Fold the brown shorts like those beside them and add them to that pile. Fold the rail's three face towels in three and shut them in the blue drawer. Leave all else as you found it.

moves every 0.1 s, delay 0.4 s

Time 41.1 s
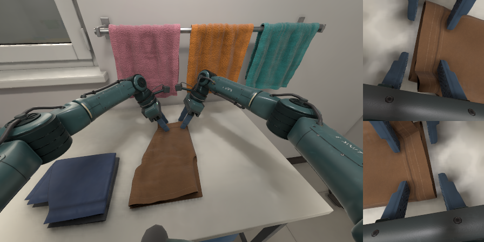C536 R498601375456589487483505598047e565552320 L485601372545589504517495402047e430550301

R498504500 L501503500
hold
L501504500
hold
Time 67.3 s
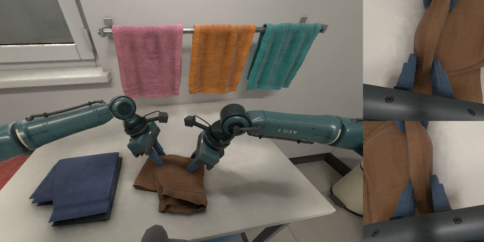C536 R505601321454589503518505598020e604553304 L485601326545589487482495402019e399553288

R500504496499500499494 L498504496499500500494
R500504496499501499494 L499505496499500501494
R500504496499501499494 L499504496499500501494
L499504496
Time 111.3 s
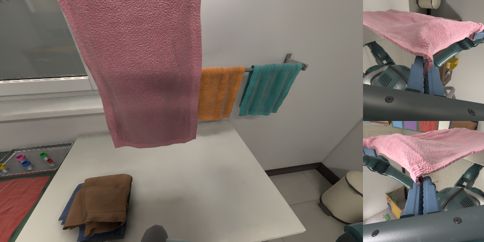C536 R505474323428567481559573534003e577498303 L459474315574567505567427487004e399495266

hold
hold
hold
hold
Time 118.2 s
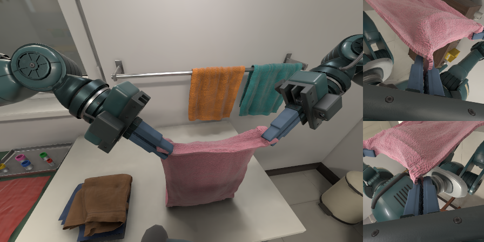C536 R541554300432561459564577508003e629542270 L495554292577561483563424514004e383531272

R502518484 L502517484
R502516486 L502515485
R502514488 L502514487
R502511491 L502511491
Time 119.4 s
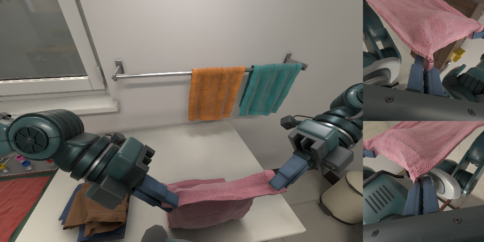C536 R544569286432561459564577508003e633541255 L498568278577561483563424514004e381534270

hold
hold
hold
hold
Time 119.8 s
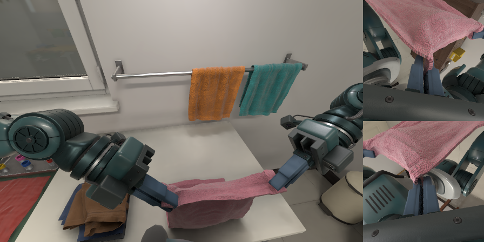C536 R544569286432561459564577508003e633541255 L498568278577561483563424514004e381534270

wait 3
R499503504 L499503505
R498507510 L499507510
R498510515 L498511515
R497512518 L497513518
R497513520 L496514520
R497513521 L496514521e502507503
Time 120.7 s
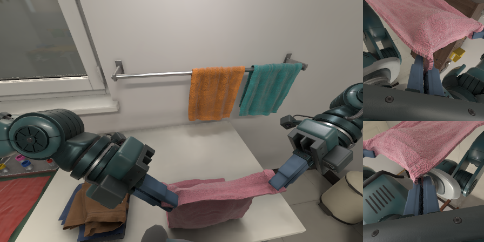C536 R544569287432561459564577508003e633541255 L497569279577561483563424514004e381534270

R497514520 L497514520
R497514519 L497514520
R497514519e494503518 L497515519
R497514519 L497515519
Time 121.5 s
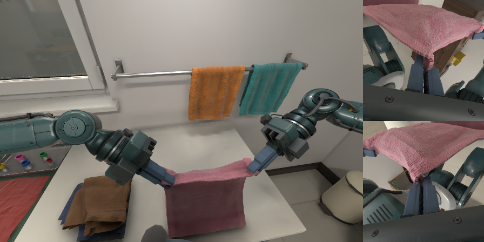C536 R541581303432561458564577508003e629546271 L495581296577561483563424514004e384543274

R497515519502500500500 L497516519
R498516519 L496516519502499500500
R497516519502501500500 L496516519502499500500
R497516518502501500500 L497516518
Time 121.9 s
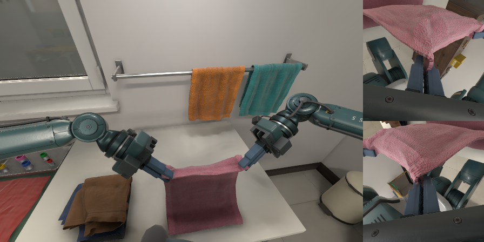C536 R540587311433561459564576509003e626549278 L493587304578561483563423512004e385547276

R498517518502500500500 L497517518502500501500
R498517518502500500500 L496516518
R498515517 L497515516e506505505
R498513514 L497513514501500500500
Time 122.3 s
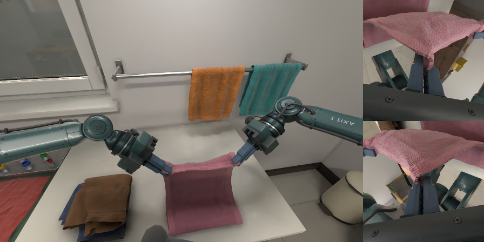C536 R539593318432562460564576510003e623551282 L492593311577562485563423511004e387551277

R499510511501500500500 L498510511
R499507508 L498507507501500500500
R500504504 L499504503
hold
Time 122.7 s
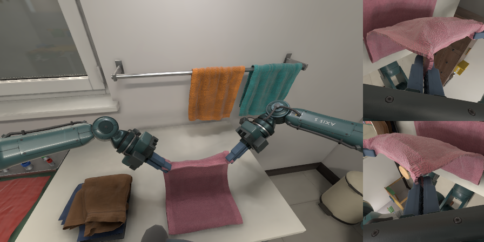C536 R537600326432563461563576513003e620555287 L491600318577562486564424509004e390554279

hold
hold
hold
hold
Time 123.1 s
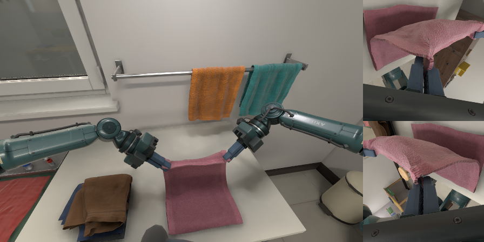C536 R537603329432563462563576513003e617556289 L490603321577562487564423508004e391556280

R501499500
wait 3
R499500507 L498500507
R498500513501501501500e494497509 L497500514
R498501516e493499509 L497501515
R499502512 L498502511
R500506502501500500500 L500506502502500501500
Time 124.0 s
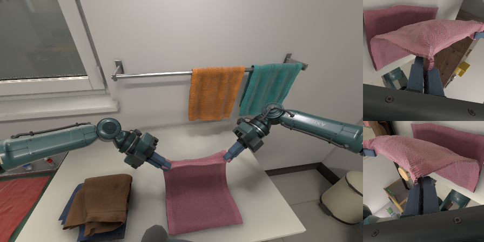C536 R537603329432563462563576513003e618556289 L490603321577563487564423508004e391556280

R502510493502500500500 L501510493503500501500
R503513485503500500500 L502513485503500501500
R503513483503501500500 L502513483
R503512482 L502512482502499500500
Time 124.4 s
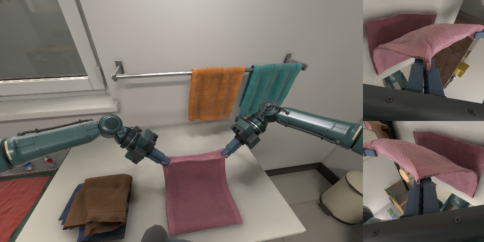C536 R536604334431563463563577514003e615557293 L489604326577563487564423508004e393557282

R503510483502500500500 L503510483502500500500
R503509483 L503508482502500501500e494498495
R503508482502500500500 L503508482502500501500e494495496
R503508482502500501500 L502507482503500500500
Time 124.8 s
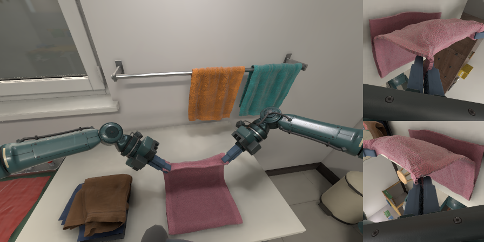C536 R537609328431564466563576516003e619557287 L490609321576564489565424505004e391559279

R503509482503500501500 L502508482
R503510483 L503509482502500501500
R503510483502500500500 L503510483503500501500
R503510484503500500500 L502510484503500501500
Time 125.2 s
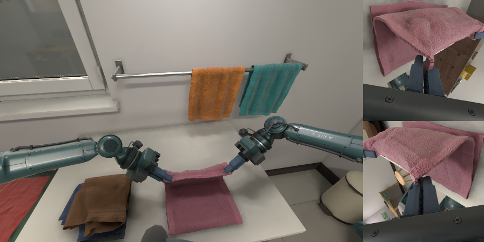C536 R538613322431564467562576518003e622556283 L491613314576565492565424503004e389558277

R503511483503500500500 L502511484503500500500
R503512484503500500500 L503512484503500500500
R503512485503500500500 L503513484502500501500
R502513486503500500500 L502513486503500501500
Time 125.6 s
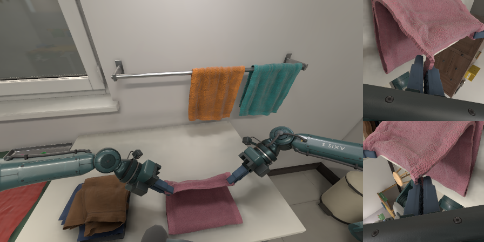C536 R539616315430565470561576521003e625555278 L493616307575565494565424500004e387558276

R502514487503500500500 L502513487503500501500e501500501
R502515488504500501500 L502515487503500500500e501501501
R502516489504499501500 L502515489503500500500
R502516490503499500500 L501515490503500501500
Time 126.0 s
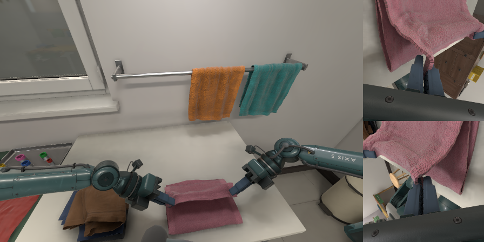C536 R541621308430566473561575524003e627554273 L494621300575566497566425498004e387559275

R502514493503500500500 L501513492503500501500
R501510495 L500511494
R501507496 L500508496501500500500
R501504498501500500500
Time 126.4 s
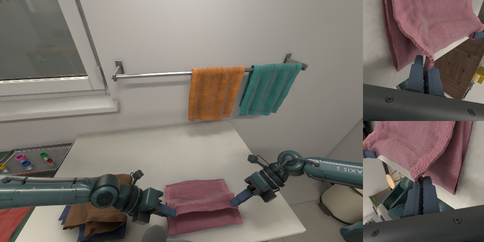C536 R541627302429566476560575528003e628554270 L495627295575566500566425494004e387560275

hold
R500500500
hold
hold
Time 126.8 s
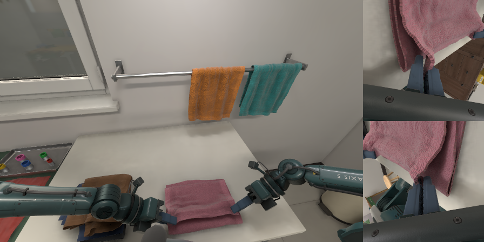C536 R542632300429567477560574530003e628555270 L495632292574567502567426492004e388563274

R500500498 L500501498501501501500
R501501497499499500510 L500502496501501501503
R501501496499499499504 L501502495
R501500496500500499515 L500501496500500500513
R502499496 L500500496
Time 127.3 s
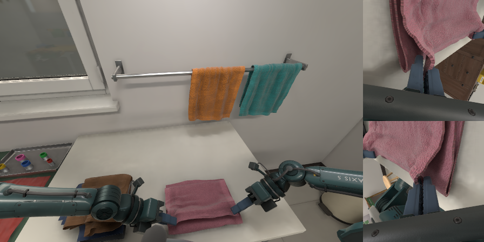C536 R542632300429567478560574530003e629555269 L495632292574567502567426492004e388564274

R503500496 L499499496
hold
R500500499 L500500499
hold
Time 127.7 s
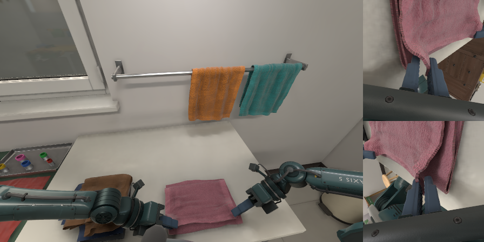C536 R542633298430567477561574530010e629555269 L495633290574567502567426491018e387565273

hold
hold
hold
R505498497 L497498495
R509496493500500501500 L494495491
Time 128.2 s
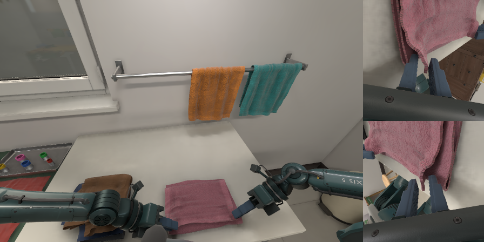C536 R543633297430567477561574530018e629554268 L495633289574567502567426491018e387565273

R513492492 L490492489
R515489493501499501500 L487488489501499499500
R516484496502499501500 L486484490502500500500
R516481497503500500500 L486482492503500500500
R514480499503500500500 L487481495503500500500
R512480501503500501505 L488480497503500500505
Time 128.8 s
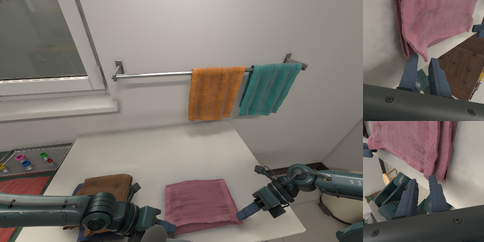C536 R546631295429567477560574530018e631551265 L493631286574567502567426491018e384564270

R510481503504500501500 L490481500504500501500e491483491
R509482505505500501504 L490482502505500501504e492485490
R508482508505500501500 L490482505505500501500
R507482511505500501505 L490482509505500501504
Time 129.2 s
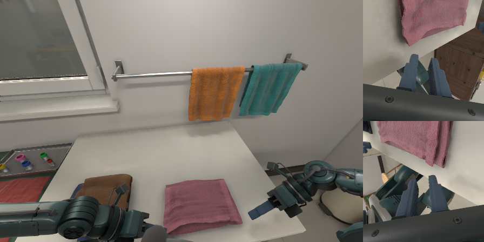C536 R553623294429567480560573533018e633544258 L487624283574567505567427488018e378559262

R506483515506500501500 L490483512505500501500
R505483518506500501504 L490483515505500501505
R504483520505500501500 L491483517506500501500
R502483521505500501503 L491484520506500501503
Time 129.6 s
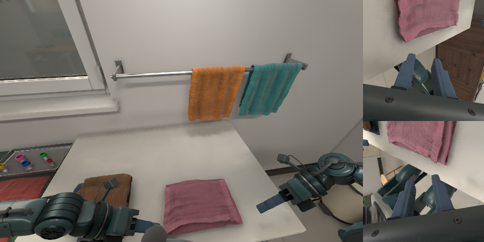C536 R557614297428567485558571539031e633538251 L482614284573567510568429483030e373551256

R501486521505500501500 L492485520505500501500
R500488520504500501500 L494487519504500500500
R500490516503500501500 L496491516503500500500
R499493511502500500500 L497494512502500500500
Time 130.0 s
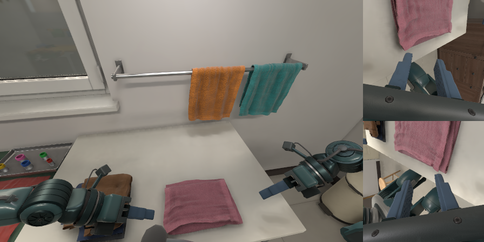C536 R559608303427567490558569544036e633537251 L478608289572568515569431478036e372548254

R499496506 L498496506
R499499502501500500500
hold
hold
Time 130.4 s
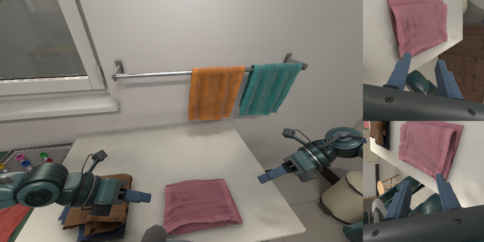C536 R559603311426567493556567548039e633539253 L475603297572567519569433474039e371545253

hold
hold
hold
R500501500
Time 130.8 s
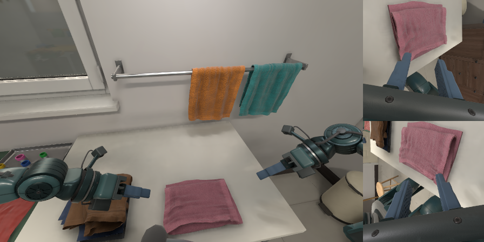C536 R559602313426567495557566549039e633539253 L475602299572567519569433473039e371545253

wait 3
B497500500
B489500500
B477499500
B465499501
B455499501
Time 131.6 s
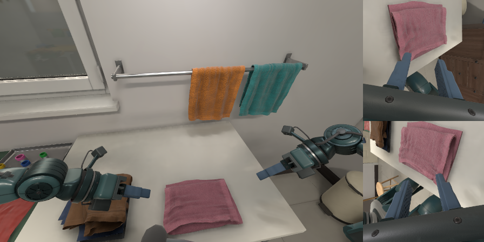C536 R559602313426567495557566549039e633539253 L475602299572567519569433473039e371545253

B447498501
B440498501
B435498501
B433498501
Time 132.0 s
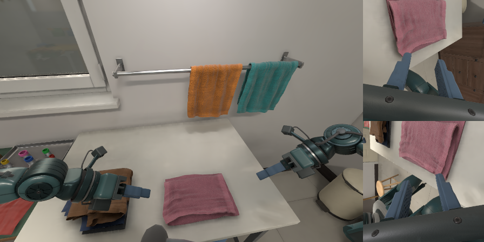C536 R559602313426567494557567549039e634539251 L475602299572567519569433473039e372545250

B432498502
B434498502
B440498501
B445498501
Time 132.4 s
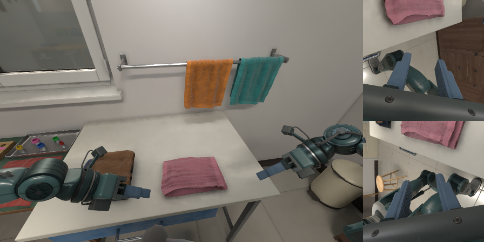C536 R559602313426567494557567549039e633539253 L475602299572567519569433473039e371545253

B453498501
B463499501
B474500500
B486500500
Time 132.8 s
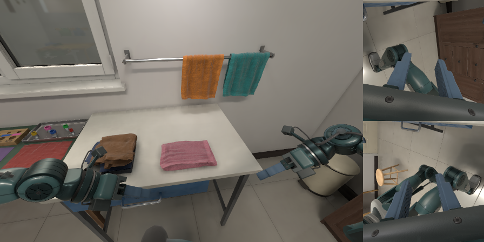C536 R559602313426567495557566549039e634539251 L475602299572567519569433473039e372545250

hold
hold
hold
hold
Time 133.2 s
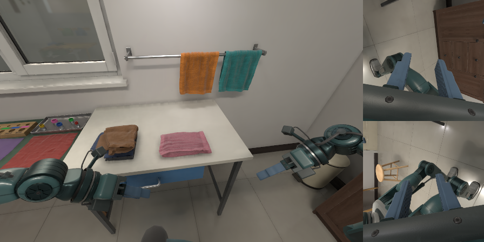C536 R559602313426567495557566549039e633539254 L475602299572567520570433473039e371545253

hold
hold
hold
R499501501502498500503 L498504502503502502500
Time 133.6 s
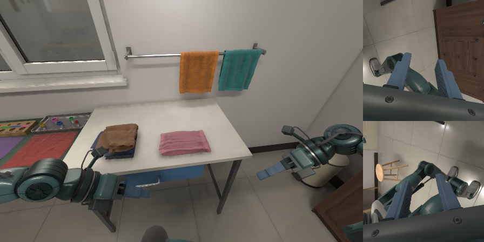C536 R559602313426567495557566549039e633539253 L475602299572567519569433473039e371545253

R497501502505496499500 L496509505506504505500
R496502504507494498500 L493514507508505508500
R495503505508493498500 L492517509510506509500
R495503506509492498500 L492518509511507510500
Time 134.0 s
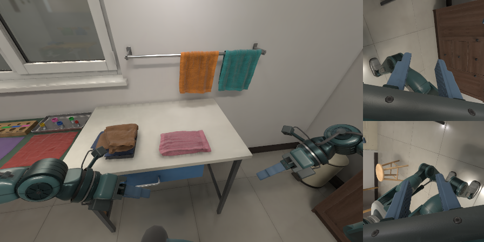C536 R559602313426567494556566550040e633539254 L475602299571567520570434471039e371545253

R494503506510492498500 L491519510512508511500
R495503506510492498500 L491518510512507510500
R494503505509492498503 L491518510511507510500
R494502506509491498500 L491518510512507511500
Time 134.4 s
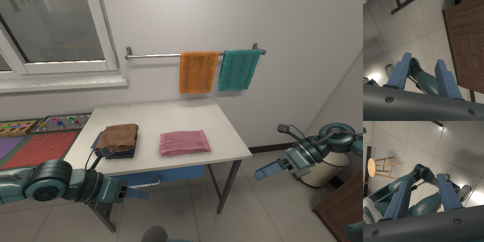C536 R557603315428569495553559561042e633541255 L472608302566572523574446459039e372545255

R495503506509491498500 L491518511512507511497
R495503505510492498500 L491518510512507510500
R495503505510493498500 L491517510511507510500
R494503505509492498500 L491518510511507510500
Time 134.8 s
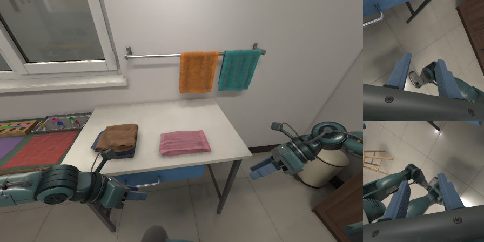C536 R554604317430572496546549574045e633543258 L468616306557577529575466443039e373547258

R494503506509492498503 L491517511511507510500e504505506
R494503506509492498500 L491517510512507510500
R495503506509492498503 L491517511512507511500
R494503506510492498500 L491517510511507511500
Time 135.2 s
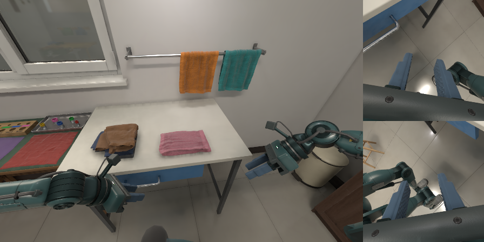C536 R552605319433574498537536586045e632544261 L464623310548580537572488431036e375550260

R495502506510492498500 L491516511511507510500
R494503505509492498500 L492517510512507510500
R494503505509492498500 L492517510512507510500
R494503506509492498500 L492516510511507510500
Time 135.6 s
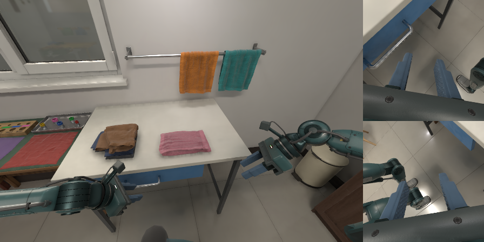C536 R550607322435576500527523593049e631546264 L461631315541579545564511424036e376554261

R495503506510491498503 L491516511512507511497
R495503506510491498500 L491516510512507511500
R495503506509492498504 L491517510512508510500
R494502506509492498500 L492516510511508510500
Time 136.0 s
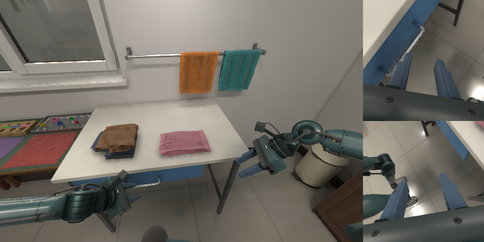C536 R547608324437578504515507599049e630548267 L457639320534576555551535421036e378560262

R494502506510492498500 L492516510511507510500
R494502506510492498500 L492516511512507510500
R494503505509492498500 L492516510512507510500
R495503505508493498500 L493514509510506510500
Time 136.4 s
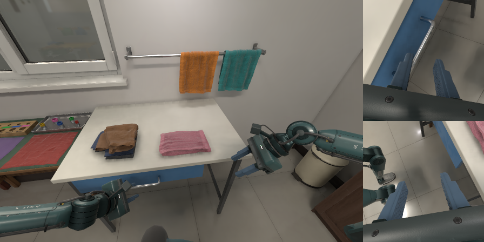C536 R545609327438578506504495600053e629550269 L454645323530571563537553423033e379565261

R496502505507494498503 L494512508509505508500
R497501503505495499500 L496509506507504506500e504507501
R498501502504497499500 L497507503505503504500
R499501501
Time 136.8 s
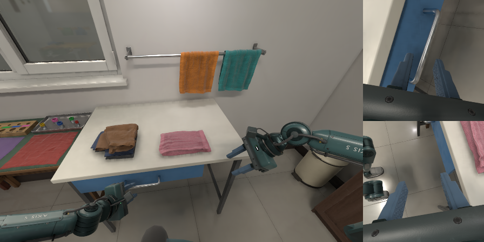C536 R542610329439579510491481598053e628551271 L450652328527564572520569431033e381571260

hold
hold
hold
hold
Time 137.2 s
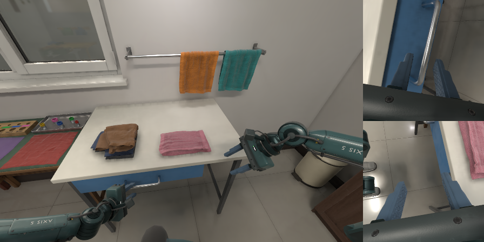C536 R541611330440579512485474595056e628552272 L449655330526560576510577437033e382575260

hold
R500499501
L500500501
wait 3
L501501500
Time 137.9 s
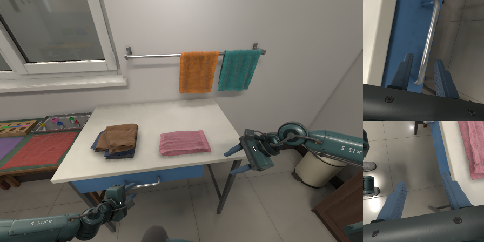C536 R541610330440579512485474596056e628553273 L449655330526560576511577437033e383575260

L502503501
L503504503
L503504503
L503504503
L502504503
L503504503500501501500
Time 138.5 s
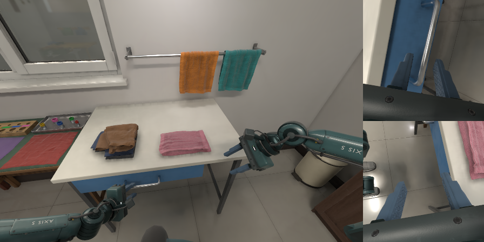C536 R541610330440579512485474596056e628553273 L449656330526560576511577437033e383575261

L503504503
L503504504500500500500
L502504504
L502504504
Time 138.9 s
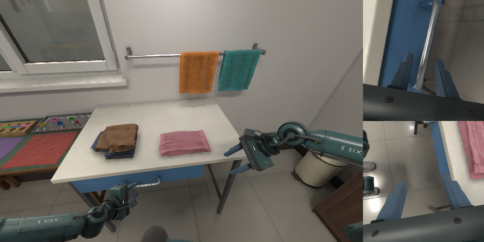C536 R541610330440579512485474596056e628553273 L450658332526560576511577437033e385577262

L501504504
L502504504
L502504503
L501504503
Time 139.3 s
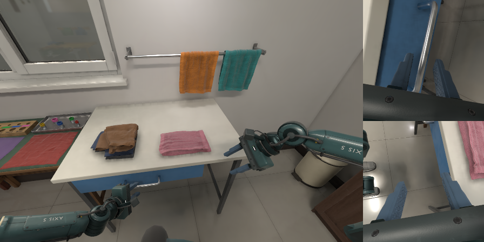C536 R541610330440579512485474596056e628553273 L452659333526560576510577436033e386578263

L501504504
L501504504
L501504504
L500504504
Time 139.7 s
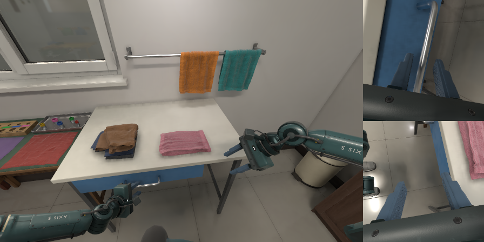C536 R541610330440579512485474596056e628553273 L452661335526560576510577437033e388580264

L500504505
L500504505
L500503504
L499503504
